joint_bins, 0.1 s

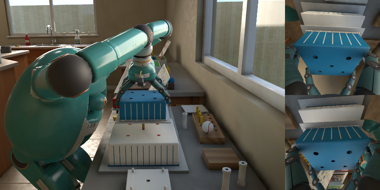R joints 118 77 -57 125 119 -88 -115, 383 -119 220, -7 25 -96, -97 -26 0, 126, tips 0 -88 137, 12 87 137, -12 86 138. L joints 144 57 -79 125 -67 71 115, 356 -15 220, 7 -25 -97, 97 26 0, 126, tips 0 87 138, 12 -89 137, -12 -87 138. Torso joints 339. Base. Camera 623 -939 474, -27 93 -26, 96 28 -2

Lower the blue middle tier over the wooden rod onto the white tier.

124 128 126 131 123 132 128 255 128 128 128 128 128 128 128 128 128 125 127 125 130 122 125 130 255 128 128 128 128 128 128 128 128 128 128 128 128 128
